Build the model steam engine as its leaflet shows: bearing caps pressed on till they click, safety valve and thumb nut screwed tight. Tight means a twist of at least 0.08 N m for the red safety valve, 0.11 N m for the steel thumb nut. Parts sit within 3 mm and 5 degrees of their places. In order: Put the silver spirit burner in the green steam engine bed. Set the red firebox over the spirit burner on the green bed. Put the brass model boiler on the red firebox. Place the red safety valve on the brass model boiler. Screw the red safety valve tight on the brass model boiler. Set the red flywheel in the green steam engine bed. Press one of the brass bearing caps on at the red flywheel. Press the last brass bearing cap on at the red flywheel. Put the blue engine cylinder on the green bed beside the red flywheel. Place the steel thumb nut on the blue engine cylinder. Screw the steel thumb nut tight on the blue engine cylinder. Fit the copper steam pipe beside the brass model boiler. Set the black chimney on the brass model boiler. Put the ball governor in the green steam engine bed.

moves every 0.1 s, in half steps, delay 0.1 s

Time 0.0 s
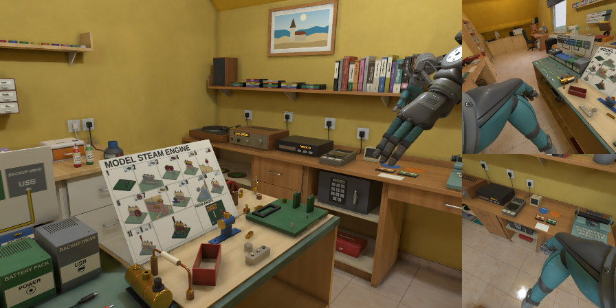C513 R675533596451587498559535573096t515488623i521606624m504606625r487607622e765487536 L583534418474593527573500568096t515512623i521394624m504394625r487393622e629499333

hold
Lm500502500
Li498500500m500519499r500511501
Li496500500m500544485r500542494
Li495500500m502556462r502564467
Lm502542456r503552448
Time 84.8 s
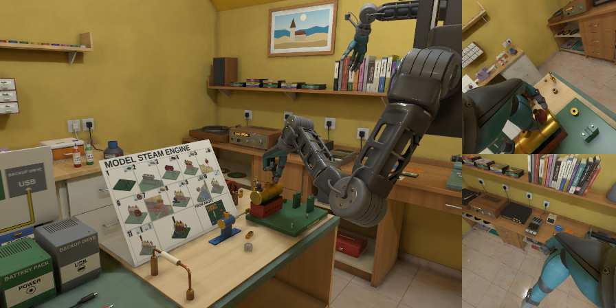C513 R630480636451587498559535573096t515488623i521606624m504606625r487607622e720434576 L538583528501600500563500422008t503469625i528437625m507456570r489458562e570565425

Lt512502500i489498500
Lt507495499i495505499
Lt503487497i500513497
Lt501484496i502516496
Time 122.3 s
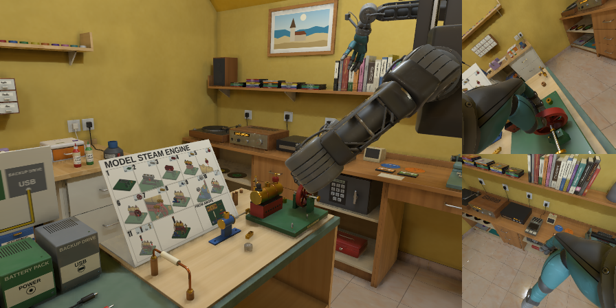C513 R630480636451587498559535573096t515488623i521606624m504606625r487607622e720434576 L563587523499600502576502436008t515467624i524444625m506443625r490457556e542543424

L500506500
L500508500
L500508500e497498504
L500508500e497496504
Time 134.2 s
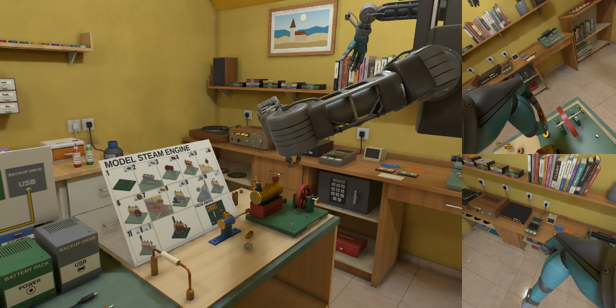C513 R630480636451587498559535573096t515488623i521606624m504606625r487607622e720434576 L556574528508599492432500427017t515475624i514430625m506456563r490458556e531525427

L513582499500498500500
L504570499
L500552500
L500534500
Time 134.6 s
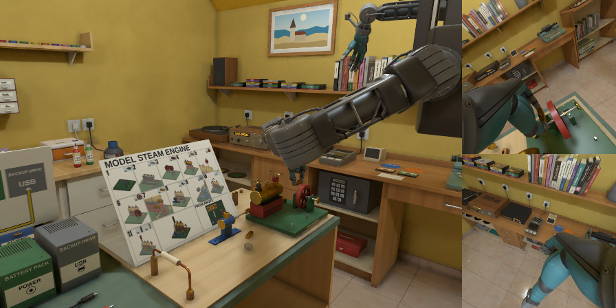C513 R630480636451587498559535573096t515488623i521606624m504606625r487607622e720434576 L558589528509599492433500426017t515475624i514430625m506456563r490458556e534531428

L498518500
hold
hold
hold
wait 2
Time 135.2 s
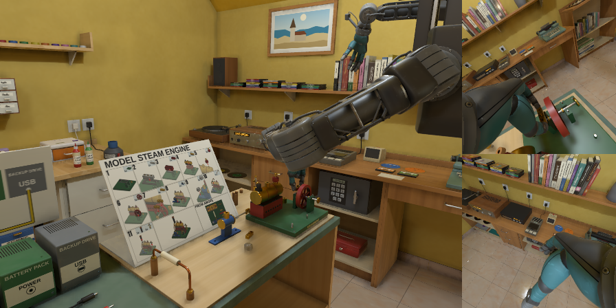C513 R630480636451587498559535573096t515488623i521606624m504606625r487607622e720434576 L558591528508599493433500426017t515475624i514430625m506456563r490458556e535532428

hold
L500502502
L500506502500502502500
L502508502
L500506500t500482495m500499500r500499500
L500506500
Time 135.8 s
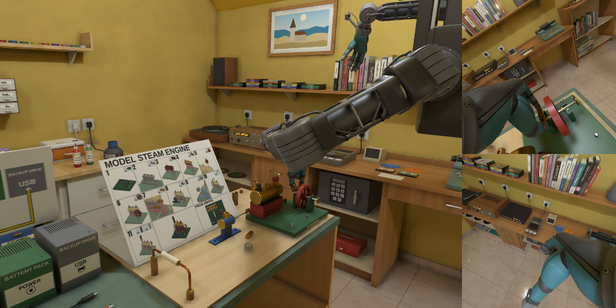C513 R630480636451587498559535573096t515488623i521606624m504606625r487607622e720434576 L558593528507599492432500427017t515475624i514430625m506455563r490458556e535532428

L500504500
L502504500
hold
L500504500
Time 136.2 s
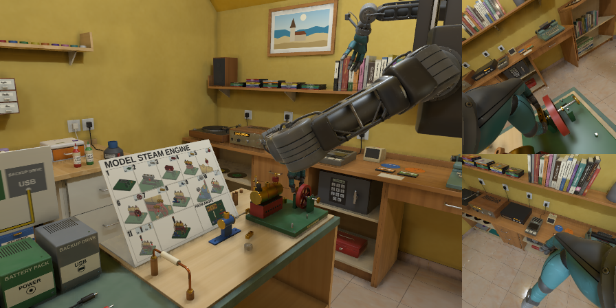C513 R630480636451587498559535573096t515488623i521606624m504606625r487607622e720434576 L558593528507599492432500427018t514475624i514430625m506455563r490457556e535533428

L500504500
L500506500
L500510498
L500512498
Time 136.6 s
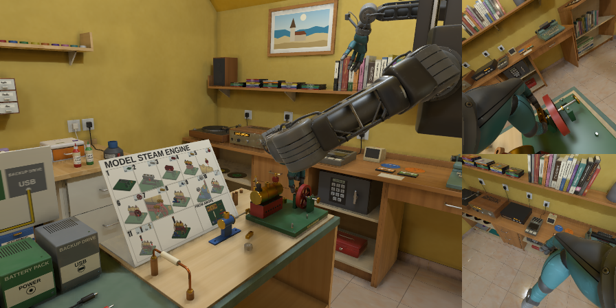C513 R630480636451587498559535573096t515488623i521606624m504606625r487607622e720434576 L558594529507599493432500427018t514475624i514430625m506455563r490457556e535533429

L502498498
L500490502
hold
hold
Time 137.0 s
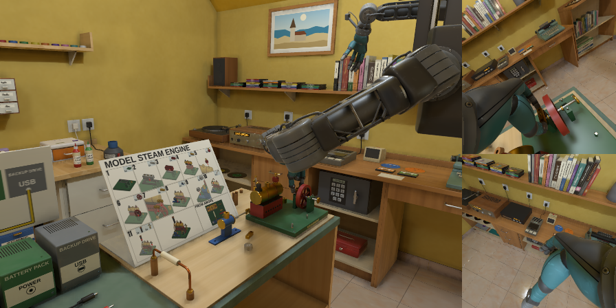C513 R630480636451587498559535573096t515488623i521606624m504606625r487607622e720434576 L558594528507599492432499427018t514475624i514430625m506455563r490457556e535533428

hold
hold
L500498500504500501500
L501496496510498502500
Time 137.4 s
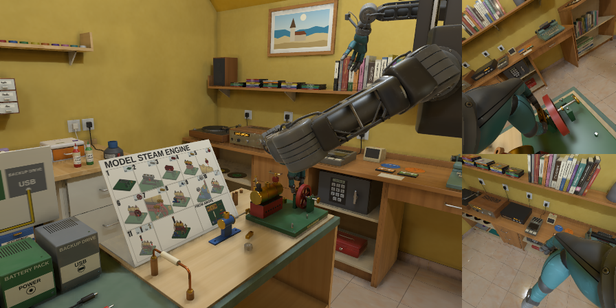C513 R630480636451587498559535573096t515488623i521606624m504606625r487607622e720434576 L558594529507600493432500427018t514475624i514430625m506455563r490457556e535533428

L501496494512498502500
L501500496
L500502502
L500504502
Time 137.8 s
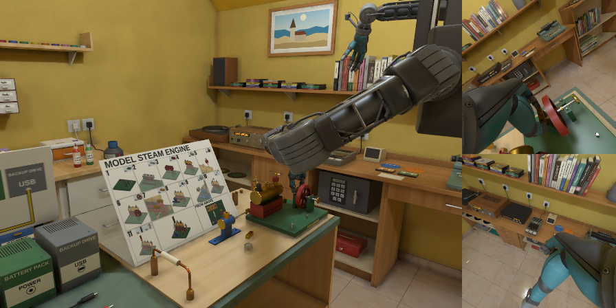C513 R630480636451587498559535573096t515488623i521606624m504606625r487607622e720434576 L558593528506600499433503426018t514475624i514430625m506455563r490457556e535533425

L500504500
L500504498
L500506498
hold
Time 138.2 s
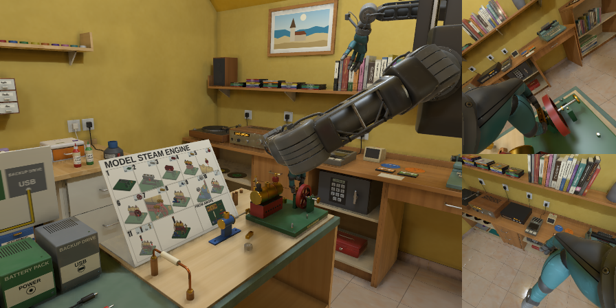C513 R630480636451587498559535573096t515488623i521606624m504606625r487607622e720434576 L558594528506600499433503426018t513475624i514430625m506455563r490457556e536533425

L500508498
L500512498t503482495
L500500500
L502498498
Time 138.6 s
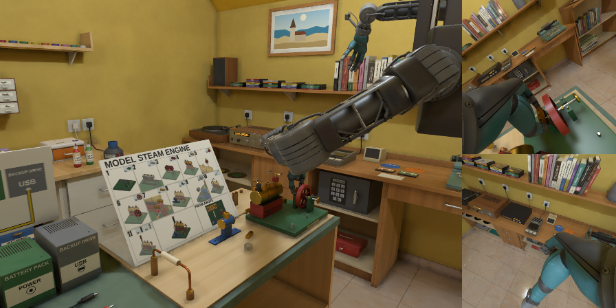C513 R630480636451587498559535573096t515488623i521606624m504606625r487607622e720434576 L558594528506600498433503426018t514475624i514430625m506455563r490457556e536533425

hold
hold
hold
hold
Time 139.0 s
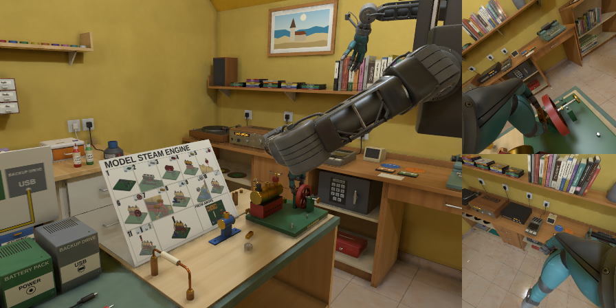C513 R630480636451587498559535573096t515488623i521606624m504606625r487607622e720434576 L558594528506600499433503426018t514475624i514430625m506455563r490457556e536533425

L500500498502500500500
L502498498505500503500
L502494498509500506500
L502496498509500506500
hold
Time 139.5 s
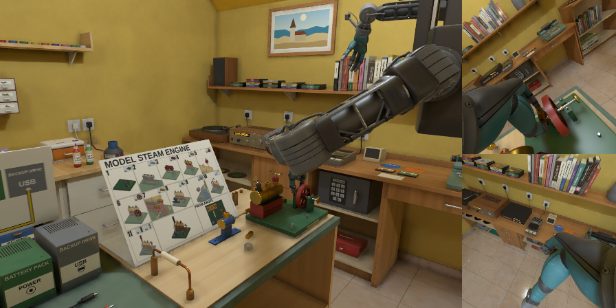C513 R630480636451587498559535573096t515488623i521606624m504606625r487607622e720434576 L558593528504600503433505426018t514475624i514430625m506455563r490457556e536533422

L500504500
hold
L500504500
L500504500
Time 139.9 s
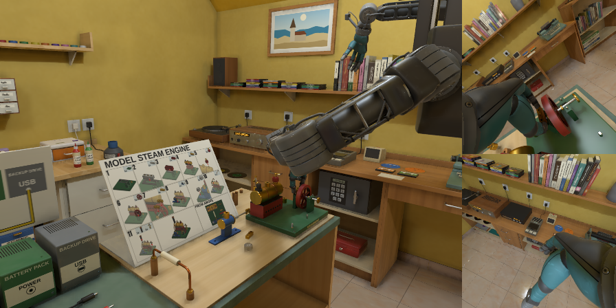C513 R630480636451587498559535573096t515488623i521606624m504606625r487607622e720434576 L558594528503600504432505426018t514475624i514430625m506455563r490457556e536533422

L502504500
L502506500
L502508500
L502512500
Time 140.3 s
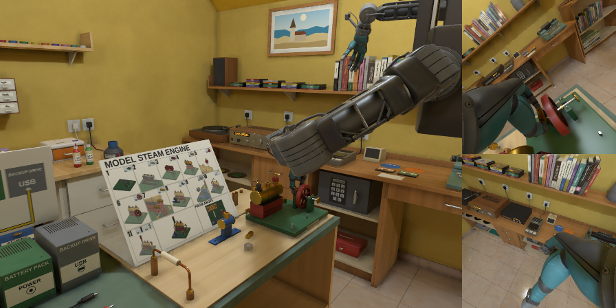C513 R630480636451587498559535573096t515488623i521606624m504606625r487607622e720434576 L558595528503600504433505426018t514475624i514430625m506455563r490457556e536533422

L502508500
L502506500
L500500500
hold
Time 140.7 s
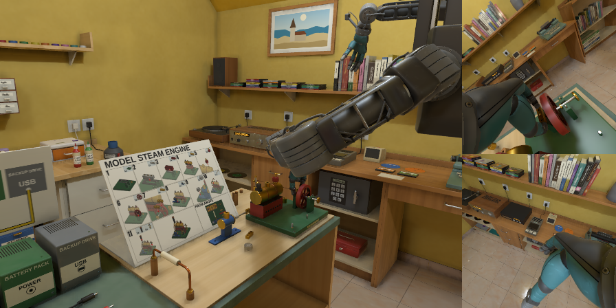C513 R630480636451587498559535573096t515488623i521606624m504606625r487607622e720434576 L558595528503600504432505426018t514476624i514430625m506455563r490457556e536534422

hold
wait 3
L502502500t503473491i504526491
L502506500t504470490i505529490
L500510500t503469489i505530489
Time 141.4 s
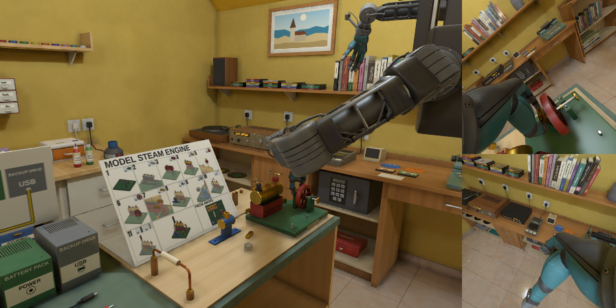C513 R630480636451587498559535573096t515488623i521606624m504606625r487607622e720434576 L558595528503600504433505426018t514475624i514431625m506455563r490457556e536534422

L502514500
L502514500t503469489
hold
hold
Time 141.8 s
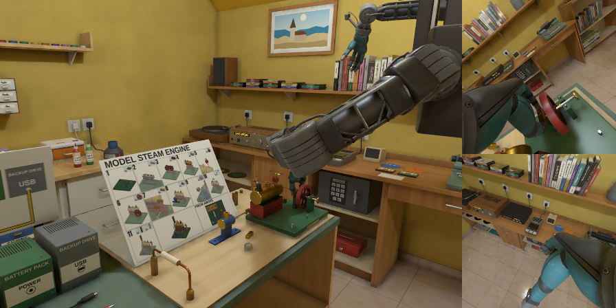C513 R630480636451587498559535573096t515488623i521606624m504606625r487607622e720434576 L558596528503600505432505426017t514475624i514431625m506455563r490457556e536534423

L502510498t502484496i503515496
L502508498t500499500i500500501
Lt500502500i500498500
Lt500504500i500496500
Lt500508500i500493500m500501503r500501502
Lt500508500i500493500m500502507r500502506
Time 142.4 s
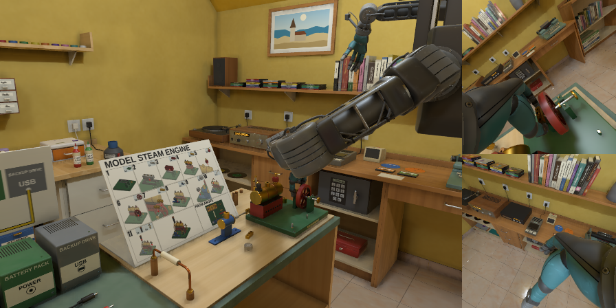C513 R630480636451587498559535573096t515488623i521606624m504606625r487607622e720434576 L558597528503600504432505426023t514479624i515428625m506455563r490457556e537534423

Lt500504500i500496500m500502507r500503507
Lt501501500m500501507r500502506
Lt501499500m500500505r500501504e513520499
Lr500500503e525538497
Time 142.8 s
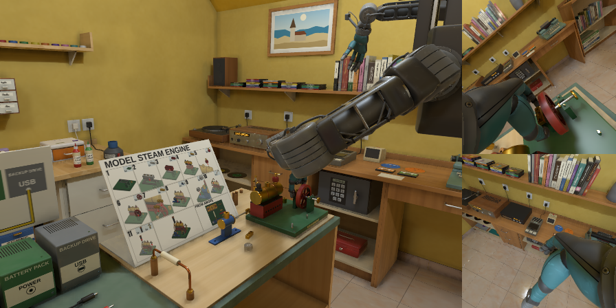C513 R630480636451587498559535573096t515488623i521606624m504606625r487607622e720434576 L558597528503600504432505426030t515484624i515422625m506457572r490460563e538536422

Le533548497
L500500502e537548500
Le540550502
L502500500e544550505
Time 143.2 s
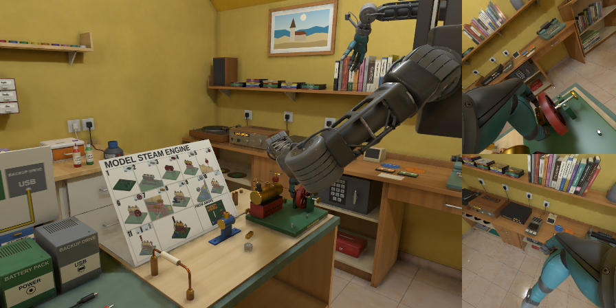C513 R630480636451587498559535573096t515488623i521606624m504606625r487607622e720434576 L558597528503600505432505426029t515484624i515422625m506457574r490460566e545546422

Le547550508
Le549548510
L500502500498500500500e546544514
Le529526510
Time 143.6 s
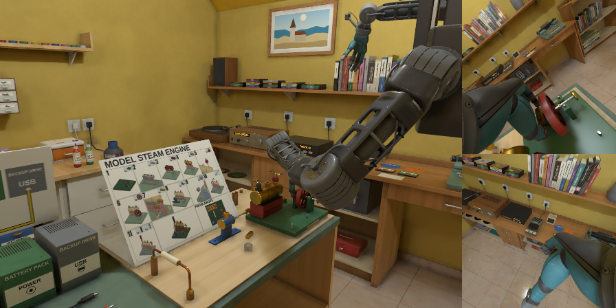C513 R630480636451587498559535573096t515488623i521606624m504606625r487607622e720434576 L558597528503600505432505426029t515484624i515422625m506457574r490460566e555556424

L500500500
hold
hold
L500474500t500503500i500498500
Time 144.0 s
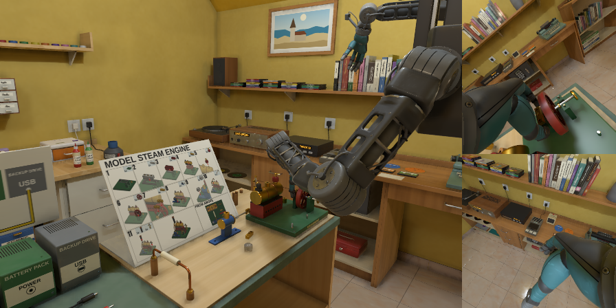C513 R630480636451587498559535573096t515488623i521606624m504606625r487607622e720434576 L558597528503600504433505426029t515484624i515422625m506457574r490460566e556557424

L496448497502500500500t500505500i500495500
L485430485504498503500
L472432468503494507500
L454452447504492509500
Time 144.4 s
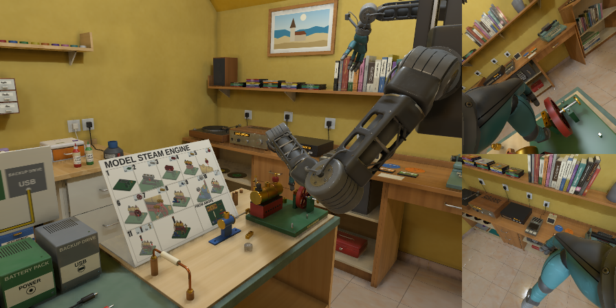C513 R630480636451587498559535573096t515488623i521606624m504606625r487607622e720434576 L556586526501600506433505426036t515488624i515418625m506457574r490460566e553553420

L441478432506490511500
L434494423507488514500
L434500423507488514500e512464415
L432502423507490514500e515462419
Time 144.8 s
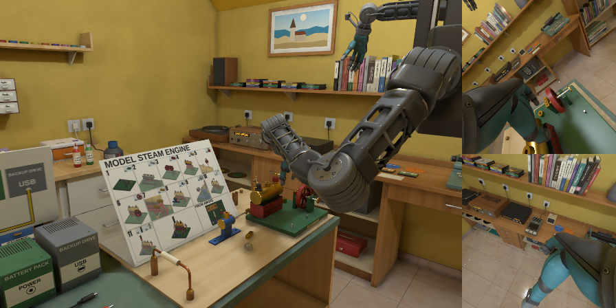C513 R630480636451587498559535573096t515488623i521606624m504606625r487607622e720434576 L543581512492599510439503421036t515488624i515417625m506457574r490460566e553546403

L432502423505490513500
L432500423505488513500
L434502423507488514500
L436514425507488514500
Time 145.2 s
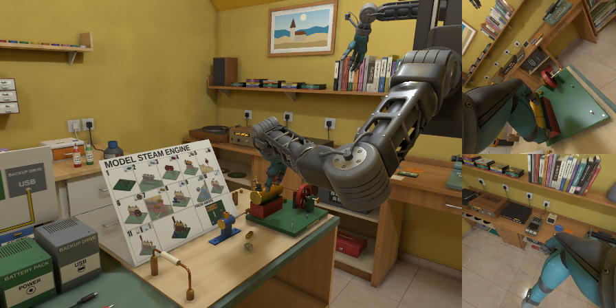C513 R630480636451587498559535573096t515488623i521606624m504606625r487607622e720435576 L529581496481597514445502416036t515488624i515417625m506457574r490460566e557536387

L438528428505490513500e534478456
L449552442504492511500
L464572458502494509500
L481578476501496506500
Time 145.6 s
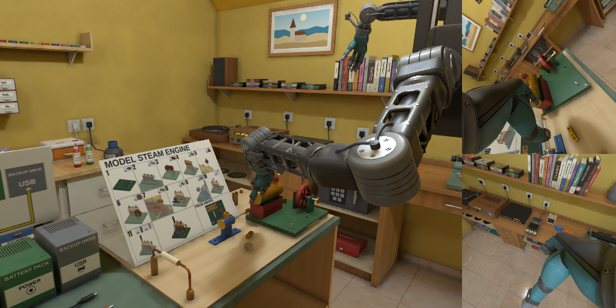C513 R630480636451587498559535573096t515488623i521606624m504606625r487607622e720434576 L516589483472595517451501413036t515489624i515417625m506457574r490460566e563535381

L492572490
L498556498
L500536500
L500516500
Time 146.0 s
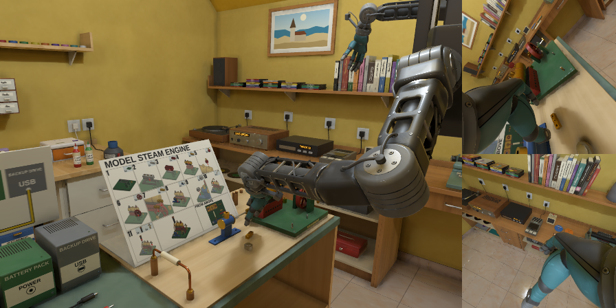C513 R630480636451587498559535573096t515488623i521606624m504606625r487607622e720434576 L514602481470594517452500412036t515489624i515417625m506457574r490460566e566539383

hold
hold
L500500500
hold
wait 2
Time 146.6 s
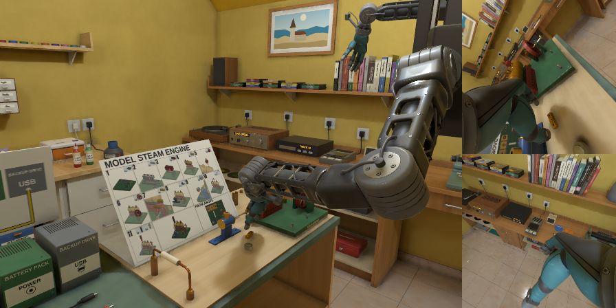C513 R630480636451587498559535573096t515488623i521606624m504606625r487607622e720434576 L514604481470594517452500412036t515489624i515417625m506457574r490460566e566540383

L496514499
L494530501
L493536503
L495534503
